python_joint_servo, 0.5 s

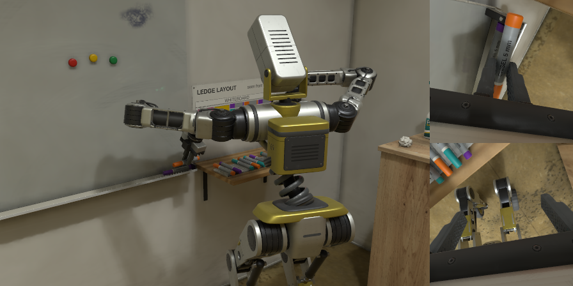R joints 119 47 -93 133 -63 90 -94, 280 -140 184, 0 0 -100, 0 -100 0, 110. L joints 104 67 -116 135 57 -81 12, 392 283 53, 41 22 -89, -77 -43 -47, 17. Torso joints 247. Base. Camera -1252 564 608, 93 -23 -28, -24 -97 -1
right.servo_j([2.074, 0.821, -1.624, 2.330, -1.105, 1.565, -1.643])
right.gripper.move(0.110)
left.servo_j([1.808, 1.166, -2.017, 2.359, 0.988, -1.422, 0.209])
left.gripper.move(0.017)
torso.move(0.247)
base.move(0.000, 0.000, 0.000)

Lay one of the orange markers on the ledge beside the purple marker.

right.servo_j([2.074, 0.820, -1.624, 2.330, -1.105, 1.565, -1.642])
left.servo_j([1.805, 1.341, -2.052, 2.388, 0.886, -1.322, -0.011])
left.gripper.move(0.011)
